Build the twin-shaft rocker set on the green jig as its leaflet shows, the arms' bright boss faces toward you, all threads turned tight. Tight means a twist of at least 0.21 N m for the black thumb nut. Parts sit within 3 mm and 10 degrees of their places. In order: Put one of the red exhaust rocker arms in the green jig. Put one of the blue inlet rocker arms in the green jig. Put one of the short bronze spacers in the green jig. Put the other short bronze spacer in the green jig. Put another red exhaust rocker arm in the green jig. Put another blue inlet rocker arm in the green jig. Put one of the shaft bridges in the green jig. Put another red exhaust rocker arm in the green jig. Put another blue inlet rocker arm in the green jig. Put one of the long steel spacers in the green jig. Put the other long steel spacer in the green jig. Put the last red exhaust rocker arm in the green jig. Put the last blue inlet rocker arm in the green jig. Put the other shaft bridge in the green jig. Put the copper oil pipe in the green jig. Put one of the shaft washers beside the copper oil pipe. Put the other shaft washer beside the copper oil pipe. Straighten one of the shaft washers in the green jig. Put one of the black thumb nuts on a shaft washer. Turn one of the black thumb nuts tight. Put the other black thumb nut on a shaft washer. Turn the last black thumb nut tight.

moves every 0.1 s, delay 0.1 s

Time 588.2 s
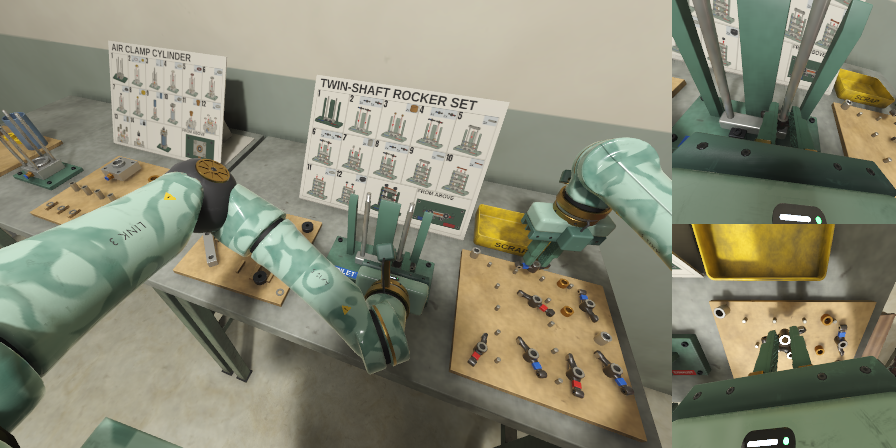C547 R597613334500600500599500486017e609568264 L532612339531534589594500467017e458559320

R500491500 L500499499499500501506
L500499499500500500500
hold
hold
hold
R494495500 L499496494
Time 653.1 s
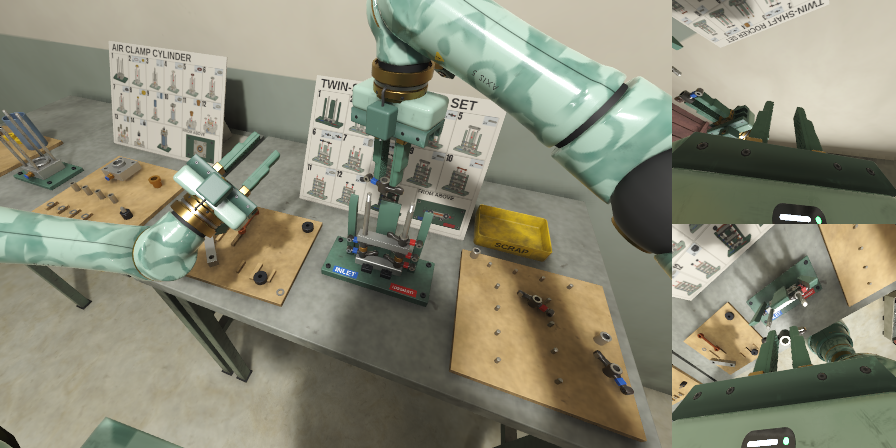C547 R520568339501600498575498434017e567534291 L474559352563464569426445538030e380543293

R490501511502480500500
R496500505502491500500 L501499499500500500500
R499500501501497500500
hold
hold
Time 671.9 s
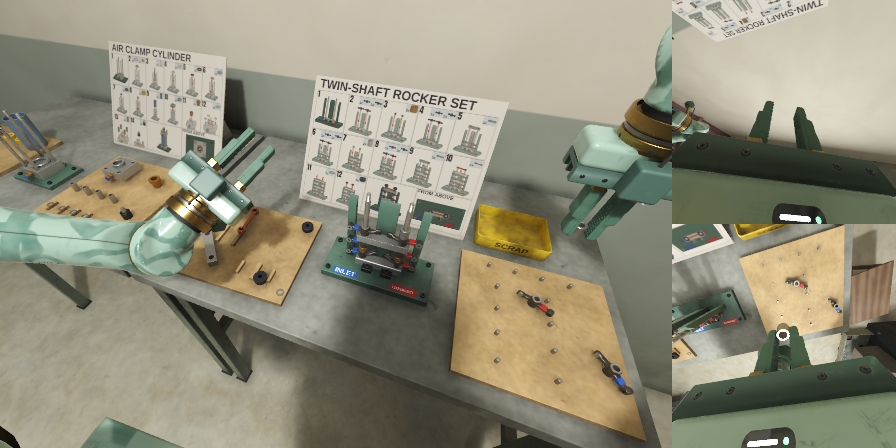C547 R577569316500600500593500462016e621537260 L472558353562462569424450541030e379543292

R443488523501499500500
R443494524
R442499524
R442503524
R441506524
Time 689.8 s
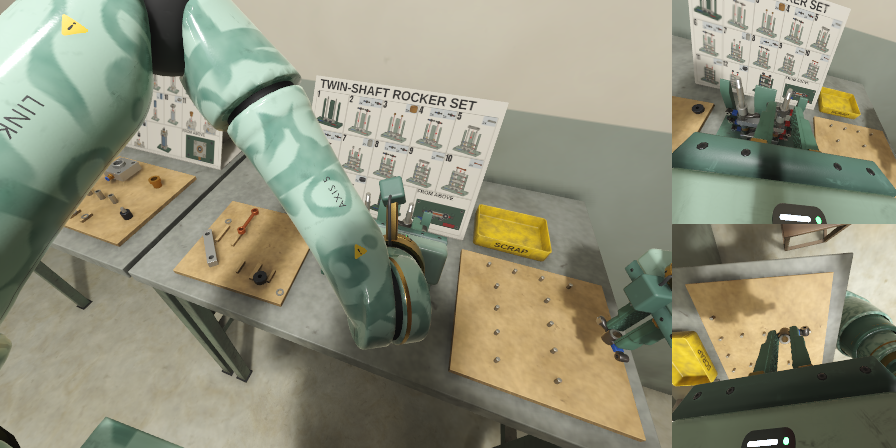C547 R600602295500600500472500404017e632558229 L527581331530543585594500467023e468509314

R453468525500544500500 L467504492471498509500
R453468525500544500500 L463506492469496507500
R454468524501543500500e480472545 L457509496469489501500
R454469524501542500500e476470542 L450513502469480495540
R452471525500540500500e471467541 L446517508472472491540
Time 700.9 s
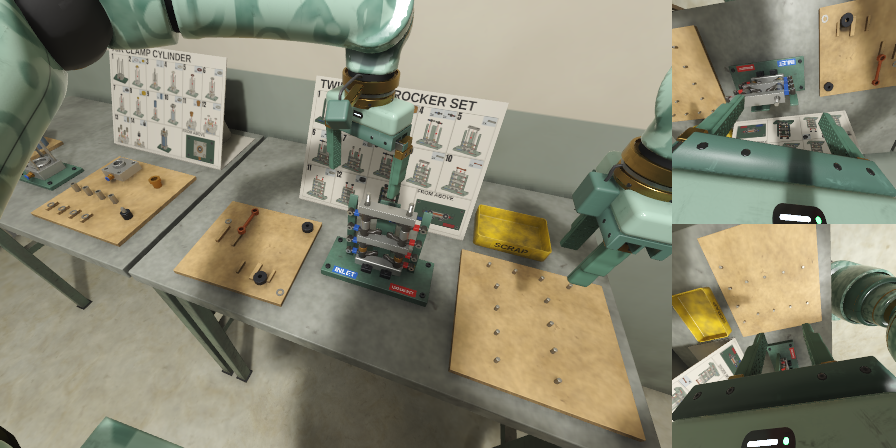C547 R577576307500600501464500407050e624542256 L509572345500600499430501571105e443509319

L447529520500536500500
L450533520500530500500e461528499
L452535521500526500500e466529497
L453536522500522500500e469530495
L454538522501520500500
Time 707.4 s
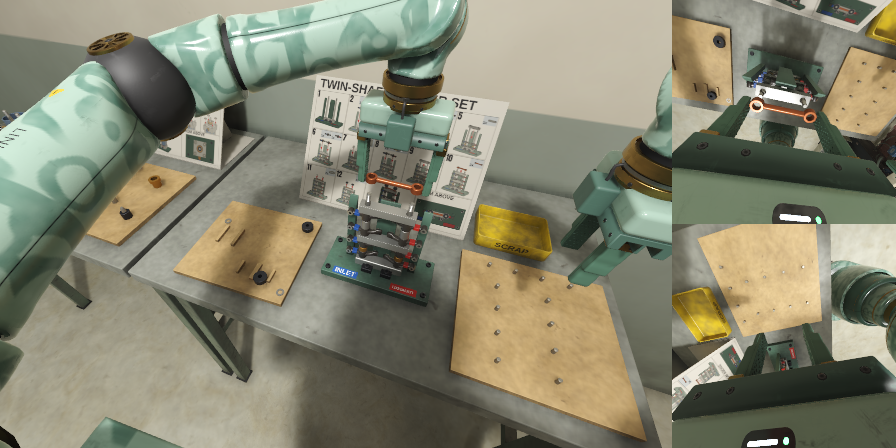C547 R577576306500600500464500407050e624542256 L523570340500600500594500465089e453528323

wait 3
L499506499
L499512499
L499514499500499500500
L499513499
L500512499
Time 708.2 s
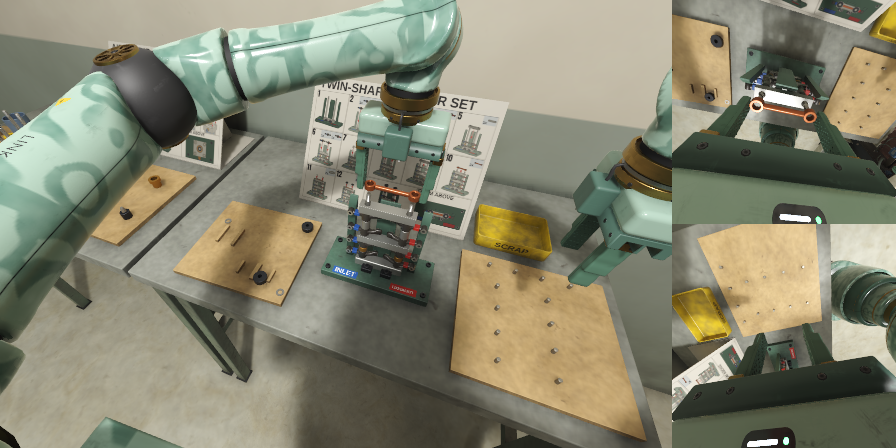C547 R577576306500600500464500407050e624542256 L523574340500600500594500466089e453531323

L500513500
L500513500
L499511499
L499506499
L500502500500500500510
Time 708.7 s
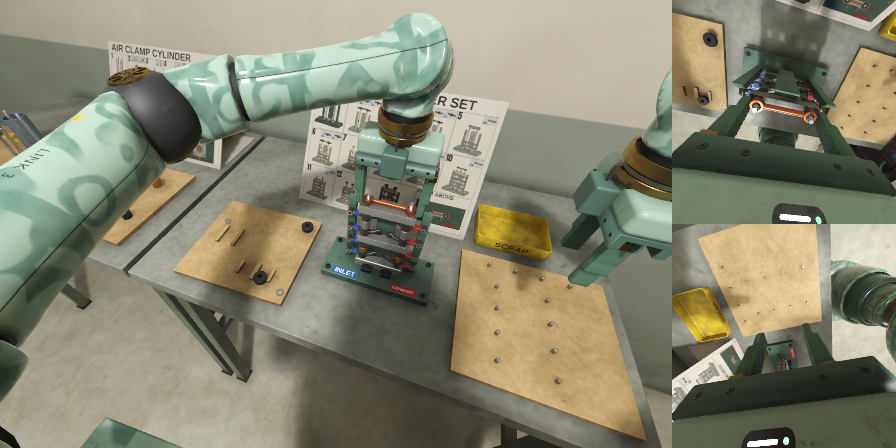C547 R577576306500600500464500407050e624542255 L523582340500600500594500466089e452535323

L500500499500500500507
hold
hold
L500498500
L500492500
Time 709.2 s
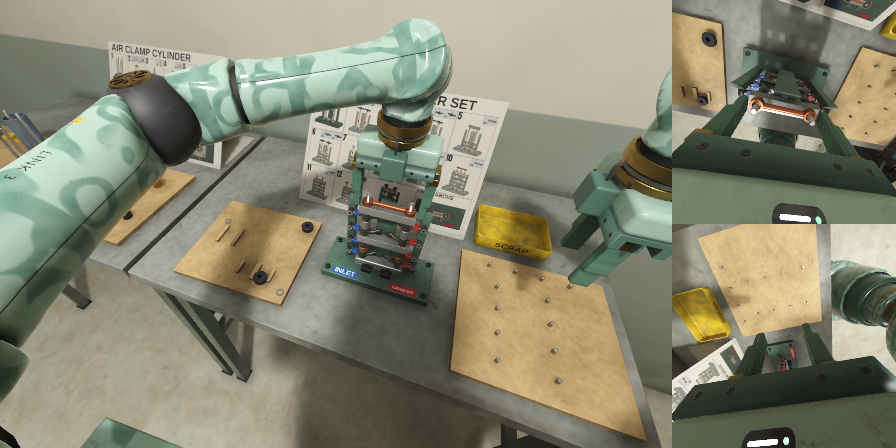C547 R577576306500600500464500407050e624542256 L523582340500600500594500466096e452536324

L500484499
L498474499
L496469498
L487477493
L476493488500499500500
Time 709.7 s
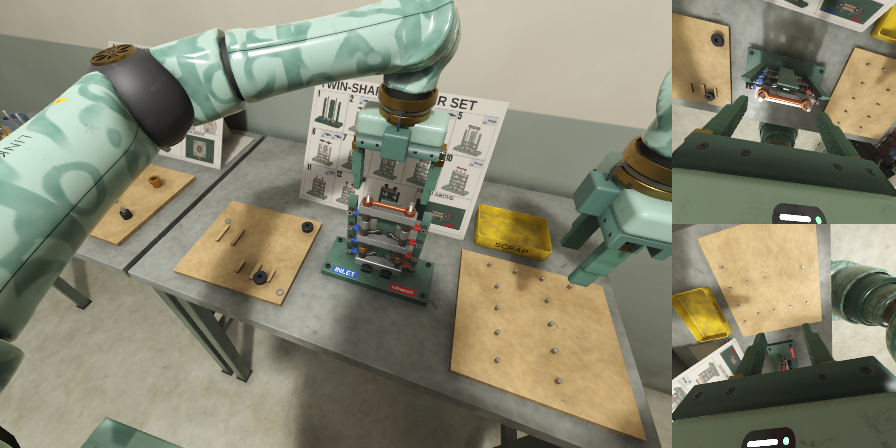C547 R577576306500600500464500407050e624542256 L522572340500600500594500466096e452529323

L465511485500495500500
L458525484499491500460
L456536485499486500460
L458542487499482501460
L460545489499479501463
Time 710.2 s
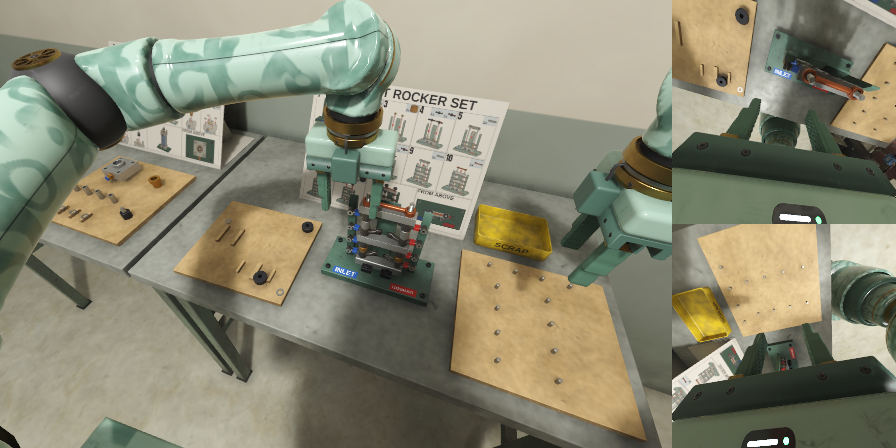C547 R577576306500600500464500407050e624542256 L504580333501600501598499479056e431532323

L461546490499478501500
L462546491500477500500
L463546493500477500500
L466542494500478500500
L471537494500481500500
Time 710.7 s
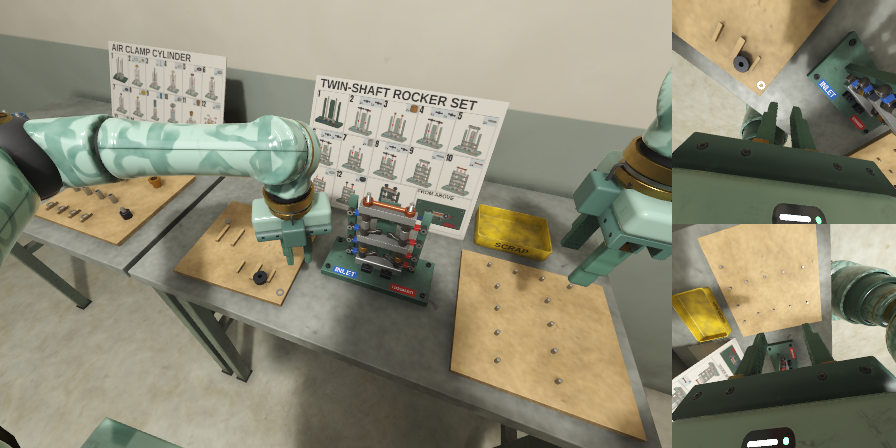C547 R577576306500600501464500407050e624542256 L483605328500600500598500521019e411545317

L479527495500486500500
L487516497500492501500
L494507499500496501500
hold
hold
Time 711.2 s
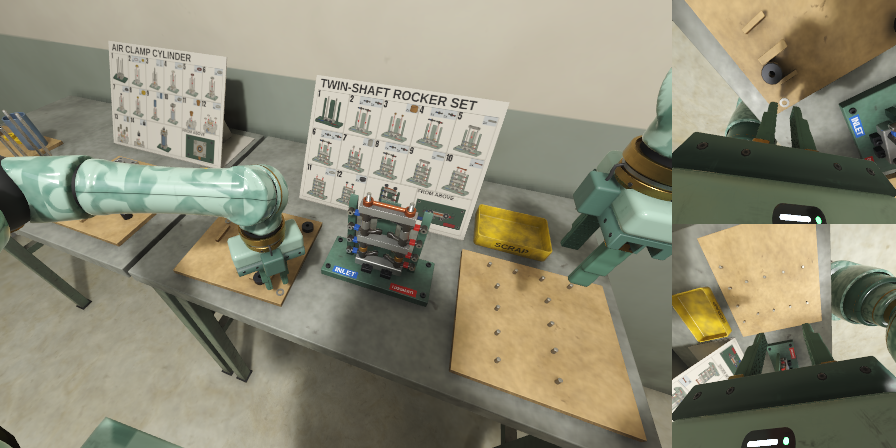C547 R577576306500600500464500407050e624542256 L473618326500600500590500543019e402551312

hold
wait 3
L501509499
L502517498
L502518498
L501515499
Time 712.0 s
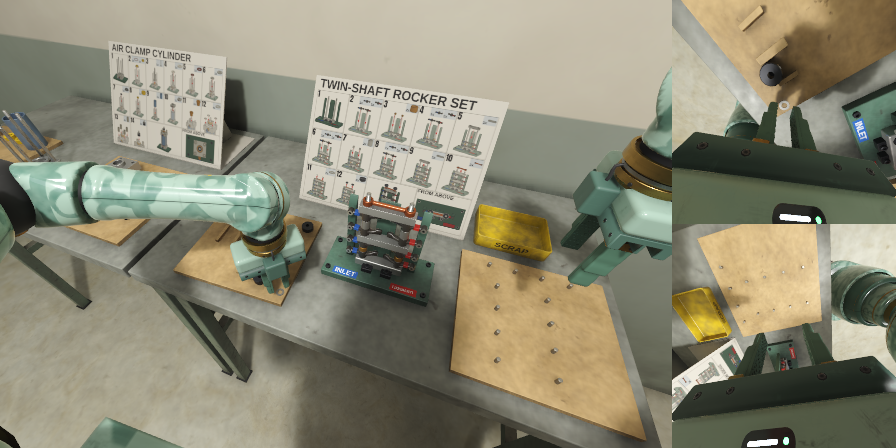C547 R577576306500600500464500407050e624542256 L473622326499600500590501543019e403554312

L500508499
L499502500
hold
hold
L499501500500500500497
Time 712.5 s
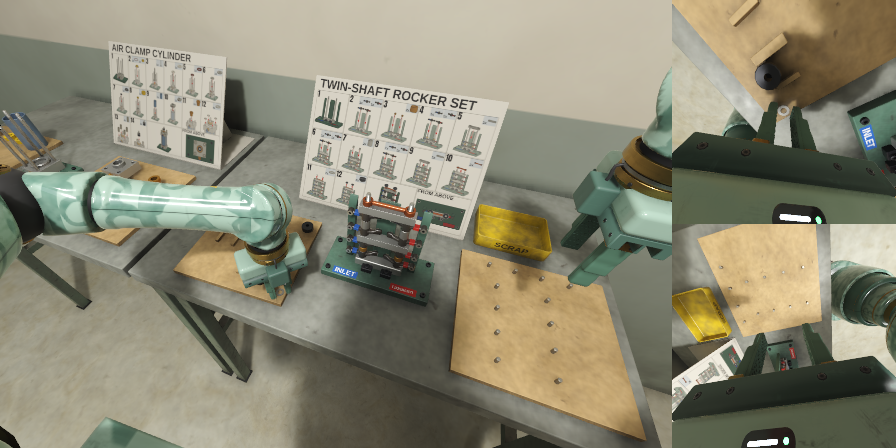C547 R577576306500600501464500407050e624542256 L473626326500600500590500543019e404556312

L499501500500500500496
hold
L500501499500500500497
hold
hold
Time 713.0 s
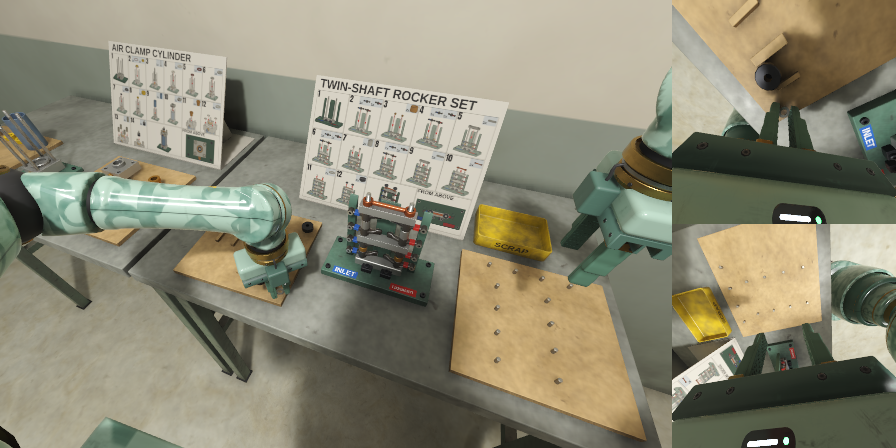C547 R577576306500600500464500407050e624542256 L473626326500600500590500543014e403556312

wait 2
L500493500500500500496
L500483500500500500509
L502466500500501500500
L505452500499502500500
L510443501499504500500
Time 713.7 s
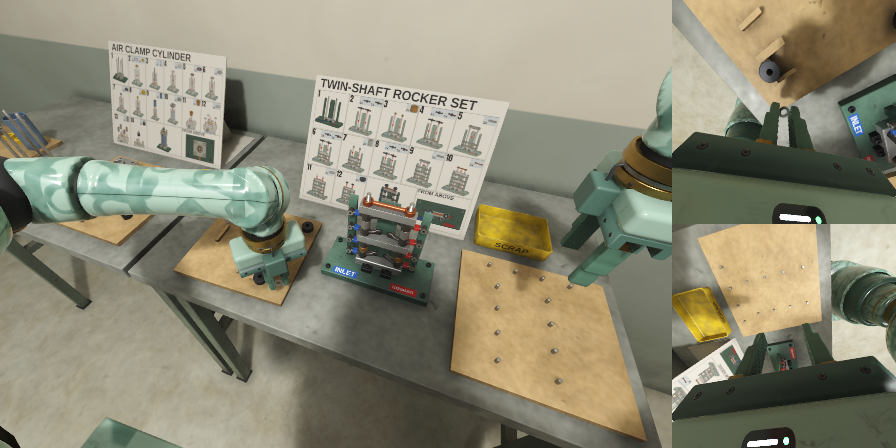C547 R577576306500600500464500407050e624542256 L474618326500600501591499542014e403552312

L515440501500507501500
L518438502500509501500
L521438503499510500500
L526441504499512500500
L534447506500514500500
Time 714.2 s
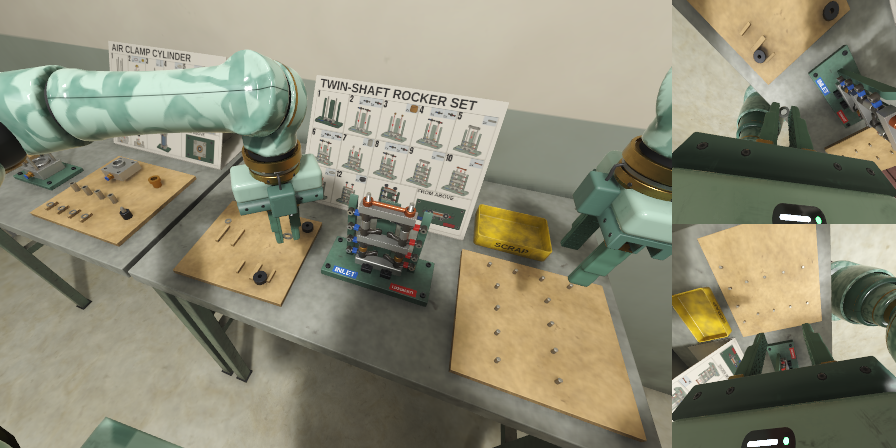C547 R577576306500600500464500407050e624542256 L482586327500600500595500530014e409534317

L545459508500517500500
L554472510500521500500
L559487512501523500500
L561499513501523499500
L558507513501521499500
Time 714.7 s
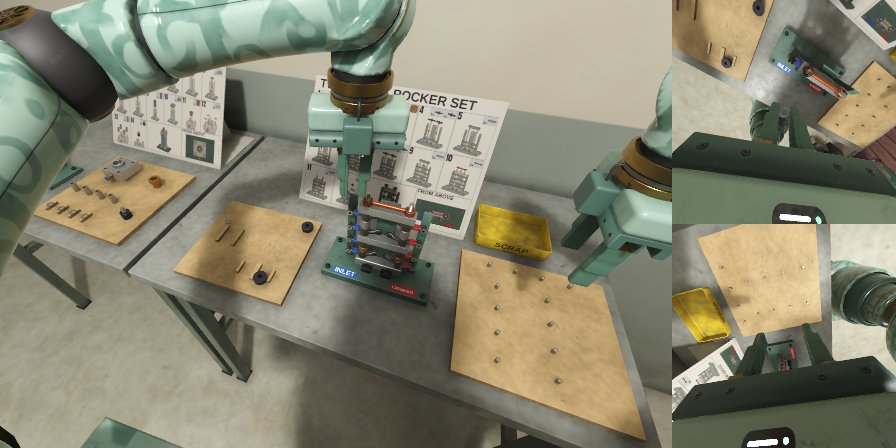C547 R577576306500600500464500407050e624542256 L507566332499600499600501495015e436523323

L552511511501518499500
L538510508501513499500
L523506505501509499500
L510503502
L503502500501501499500
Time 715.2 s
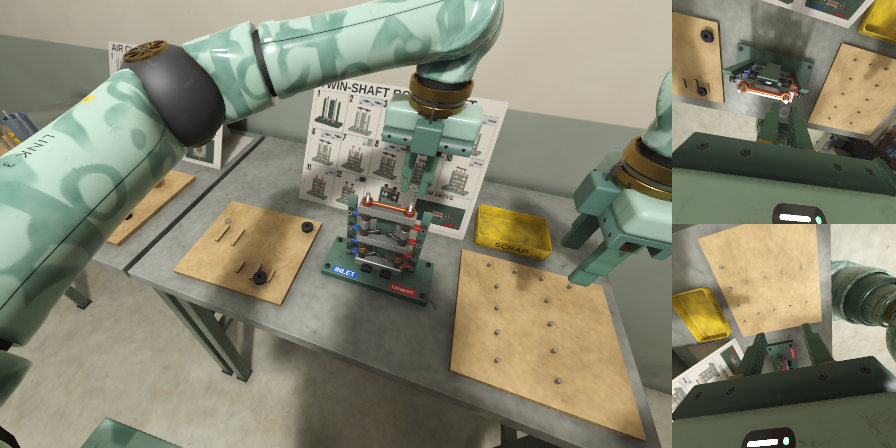C547 R577576306500600500464500407050e624542256 L531570337499600499594500465014e461529321

L500500500
hold
hold
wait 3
L500501500501500496500
L500504500503500491500
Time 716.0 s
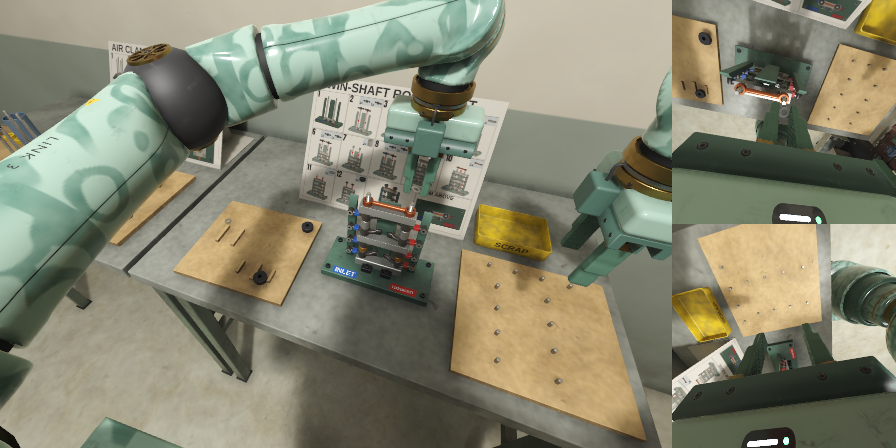C547 R577576306500600500464500407050e624542256 L531571337501600500594499465014e462530321

L500507499505500484500
L499509499506500479500
L499510500505500483500
L500510500503500490500
L501506499501500495500
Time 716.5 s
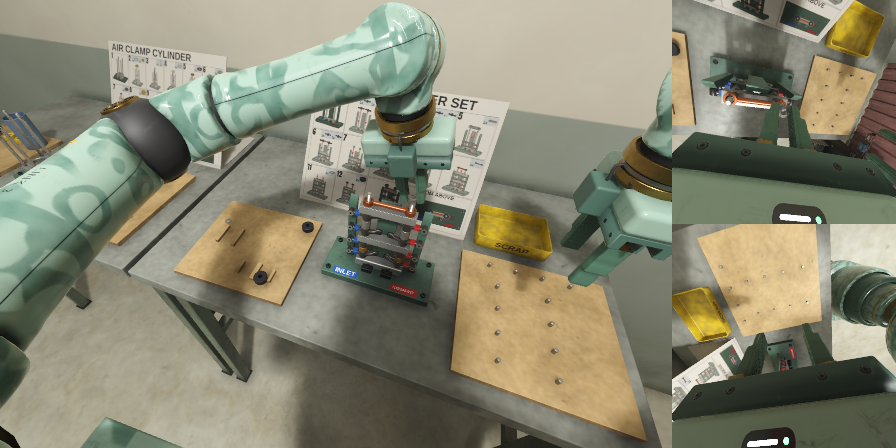C547 R577576306500600500464500407050e624542255 L531575338528596509590477464014e448542324

hold
hold
hold
hold
L500502500
L499503500
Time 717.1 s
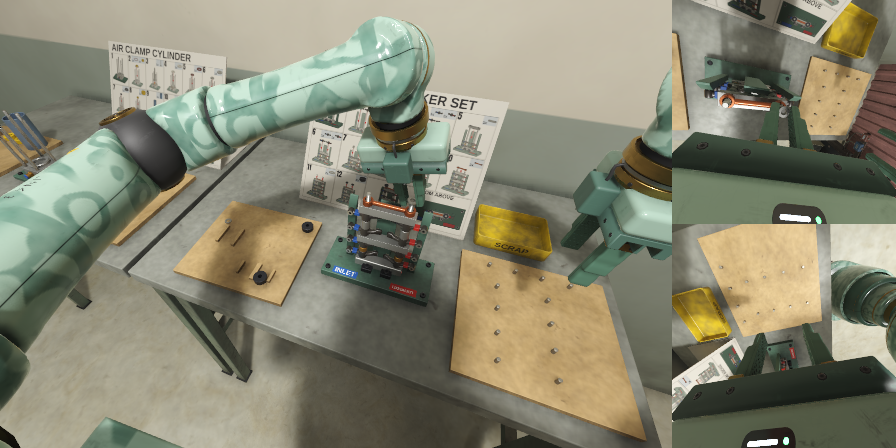C547 R577576306500600500464500407050e624542256 L531576338531595509590474464014e445545324

L499502499
L500500499500500500510
L500500499500500500507
hold
hold
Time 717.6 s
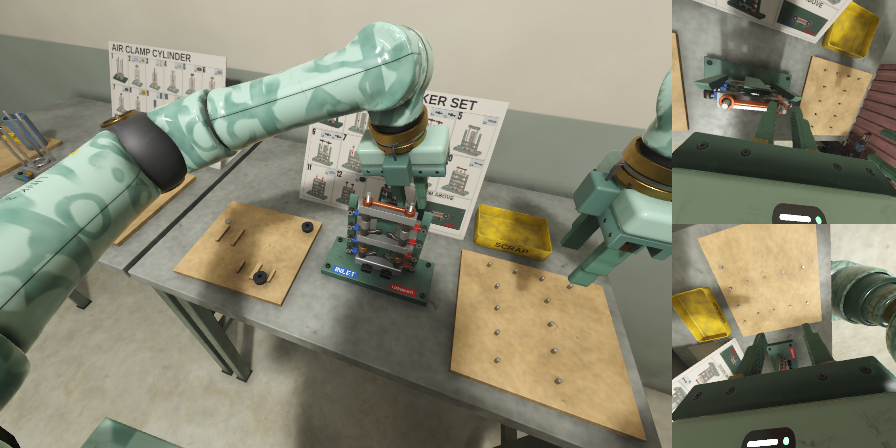C547 R577576306500600500464500407050e624542256 L531577337531595509590474464021e445546324

L500498500
L500492500
L498485500
L491479503500500501500
L482478507499499502500
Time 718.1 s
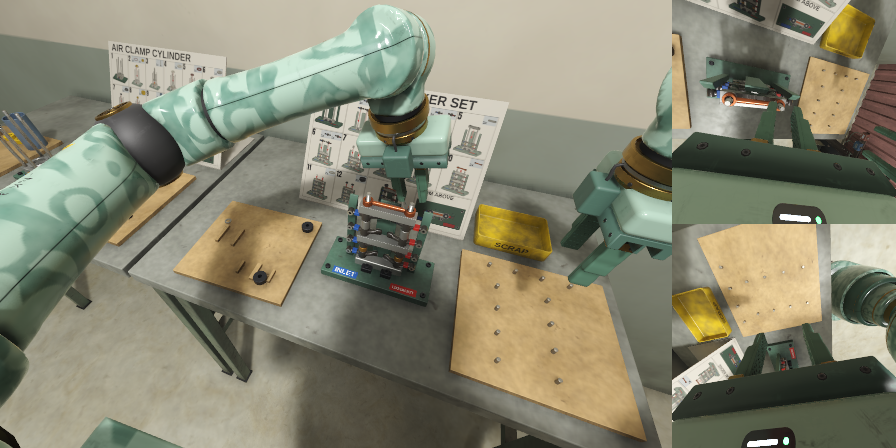C547 R577576306500600500464500407050e624542256 L530573338531595509590474464021e445544324

L468489513498499503500
L454502518498498505500
L446511521498498506500
L443515523498498506497
L444519522498498505496
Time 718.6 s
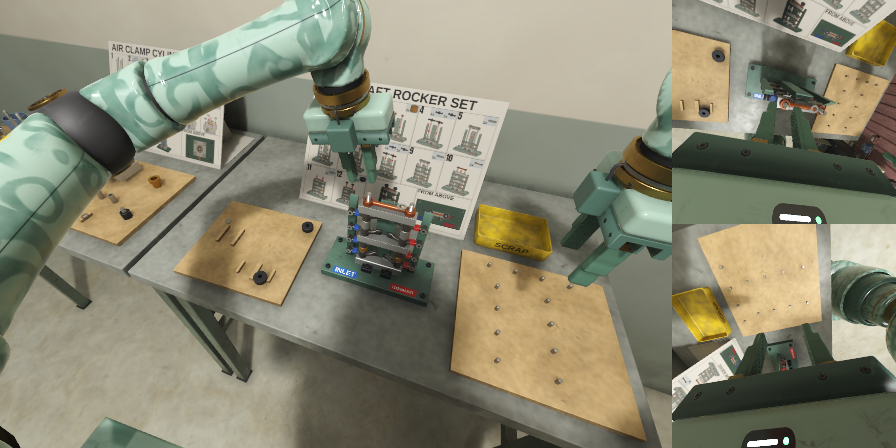C547 R577576306500600501464500407050e624542256 L509572347523597507592480468020e431540323

L445523520497498505500
L446527520498498506500
L448530520498498506500
L449532519498499505500
L450533518499499505500
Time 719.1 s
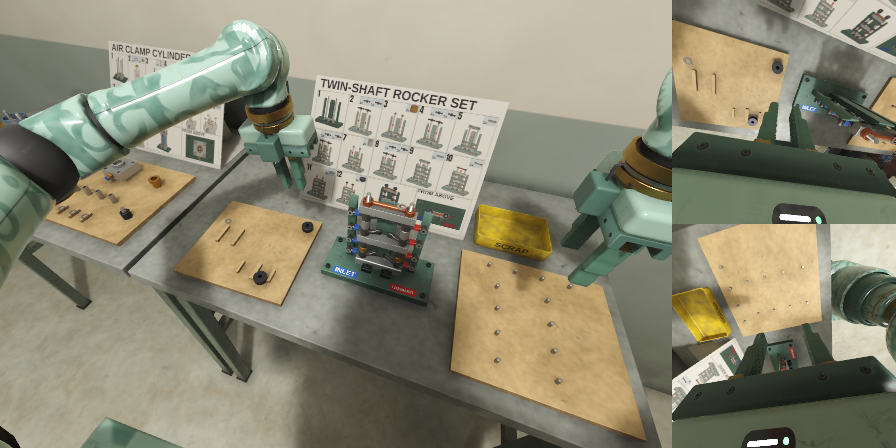C547 R577576306500600501464500407050e624542256 L482585357515599504595487471017e413547318

L451534518499499505503
L451535518499499505500
L451536518499499505500
L452535517499499505500
L455533516500499504500
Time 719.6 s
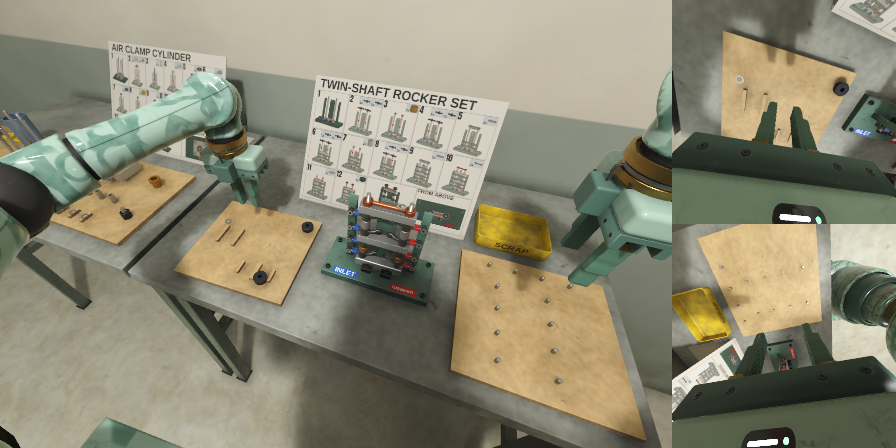C547 R577576306500600501464500407050e624542256 L452606368505600501596495473020e404555312

L461528515500499504500
L472520511
L483512507500500502500
L492506503
hold
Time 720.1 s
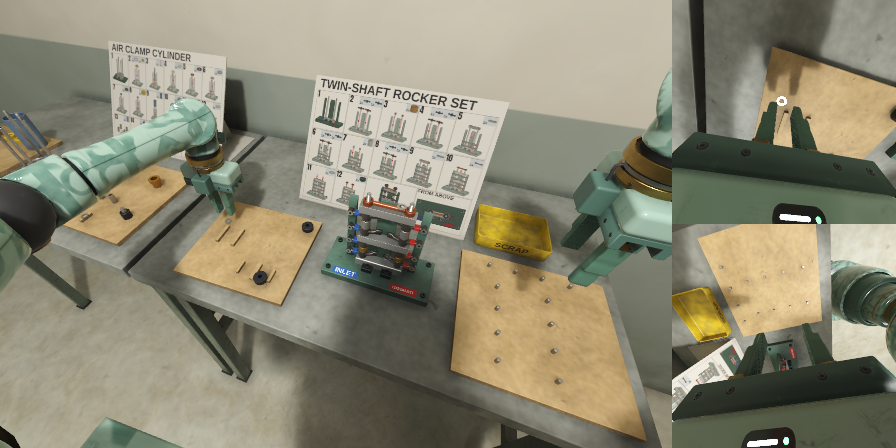C547 R577576306500600501464500407050e624542256 L436618374500600499597500474020e403560310

hold
hold
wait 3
L500508499
L499516499
L499518499
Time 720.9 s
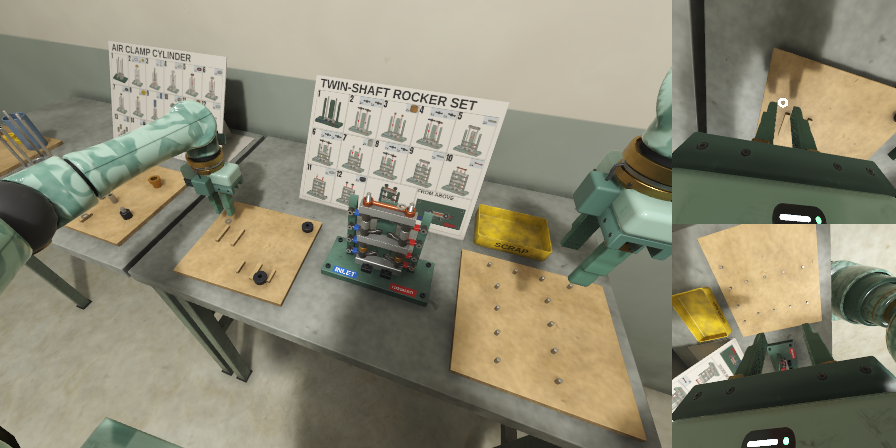C547 R577576306500600501464500407050e624542256 L436620374500600500597500474020e403560310

L499515500501500500500
L500508499
L500502499
hold
L500501499500500500497
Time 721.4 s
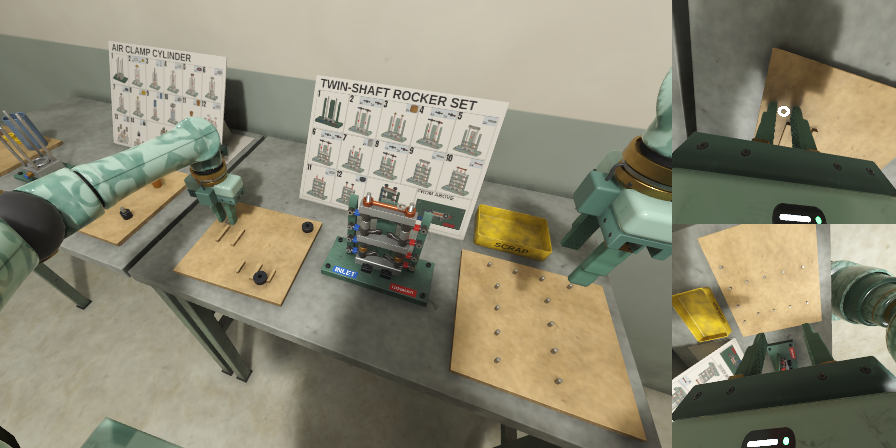C547 R577576306500600501464500407050e624542256 L435626374500600500597500474020e404563309

hold
hold
L499501499500500500497
hold
L500501499500500500497
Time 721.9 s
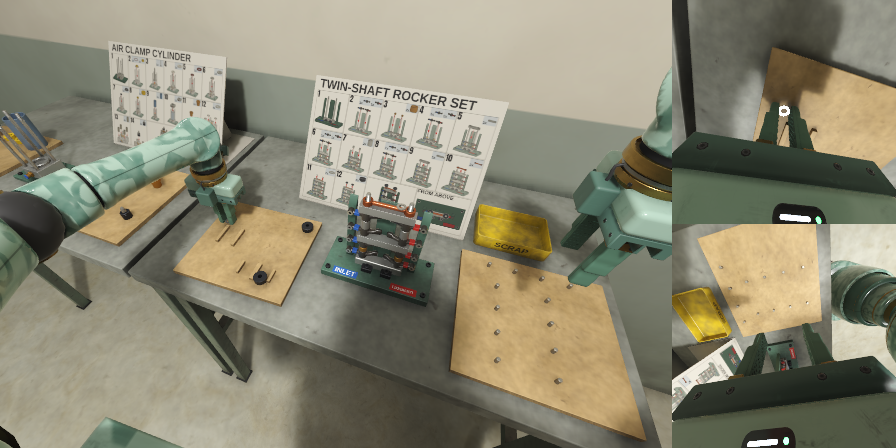C547 R577576306500600500464500407050e624542256 L435626374500600501597500474015e403563309

hold
hold
L500493500499501500496
L500482499499501500509
L503465497
L508451494
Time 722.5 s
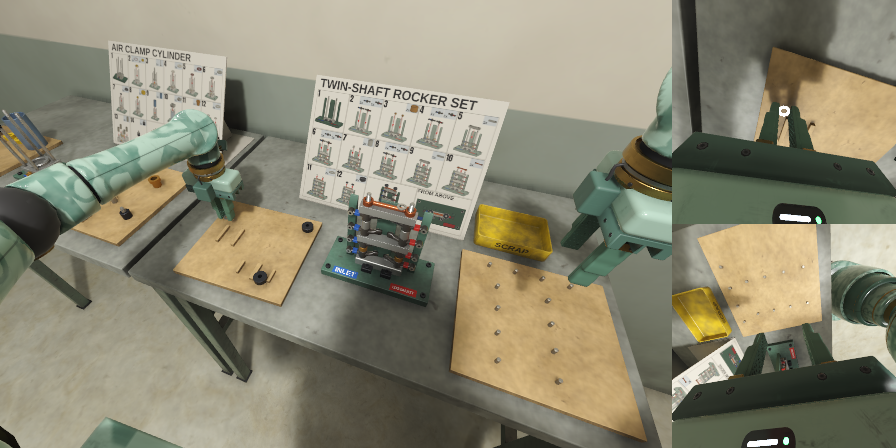C547 R577576306500600500464500407050e624542255 L436620374500600500596500474015e403562309

L517445489500502500500
L524443484499503501500
L528443482499503501500e503471508
L531444482499503500500e506469509
L536448480499503499500
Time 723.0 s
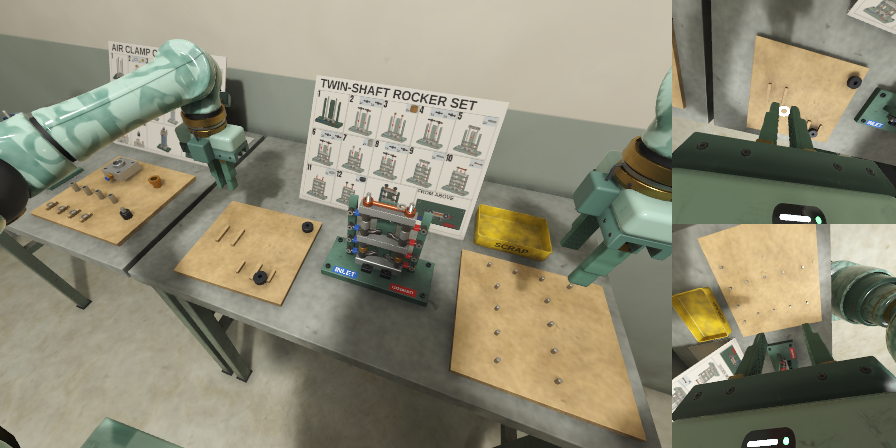C547 R577576306500600500464500407050e624542256 L447591367499600501595501470015e401549311

L542454479499502500500
L549463479499502500500
L555471478499502500500
L559481479
L561489479
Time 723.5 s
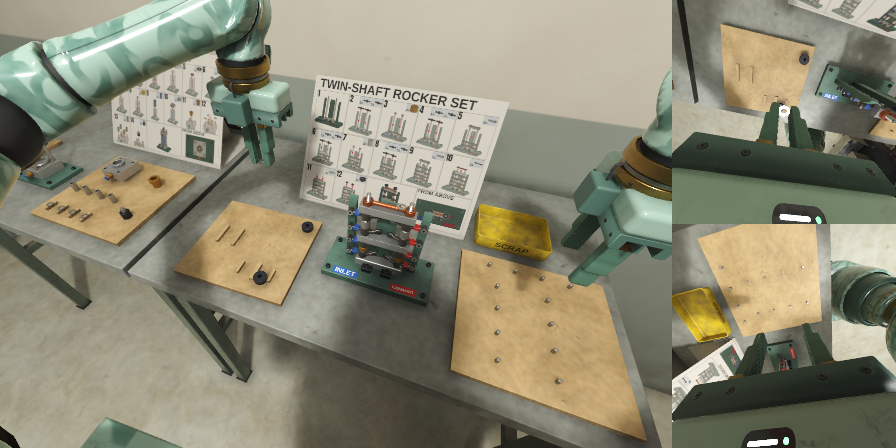C547 R577576306500600500464500407050e624542256 L473570356500600500594501466015e411535318

L562497480
L562501481500501499500
L558504482
L553505484
L539504489
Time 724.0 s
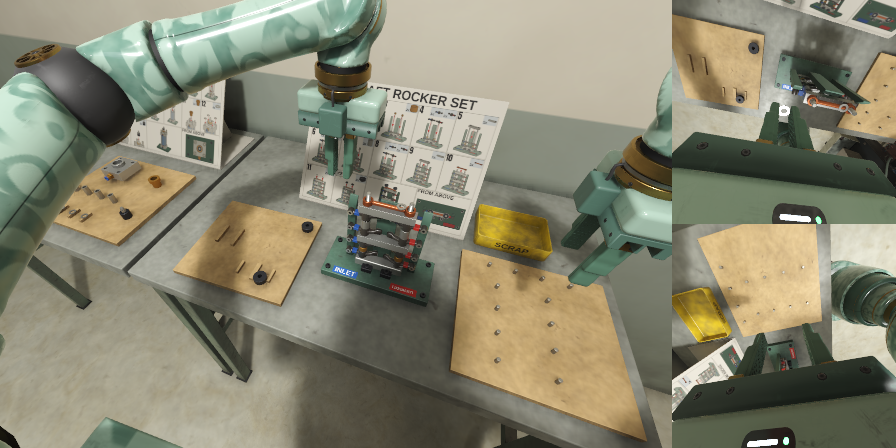C547 R577576306500600500464500407050e624541256 L505570346499600499594501465015e436530324

L524502493
L510501497
L502500499
hold
hold
hold
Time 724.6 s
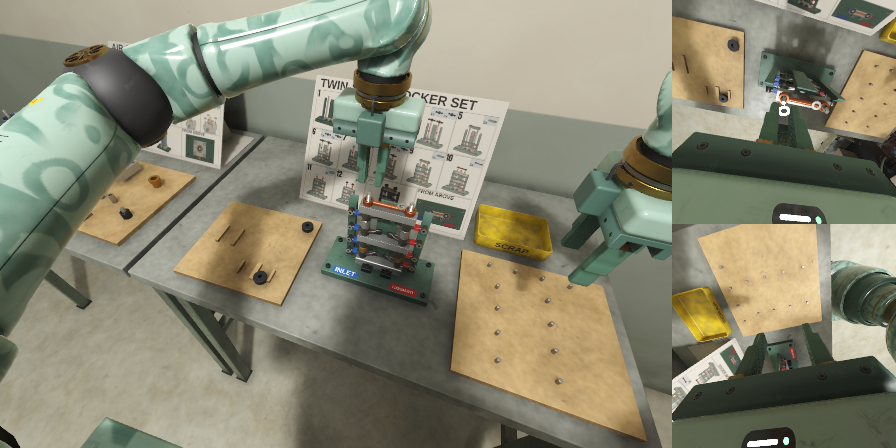C547 R577576306500600500464500407050e624542256 L515571343500600500594500465015e446530324

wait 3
L499505500
L499510500
L500512500
L500510500
L500506499
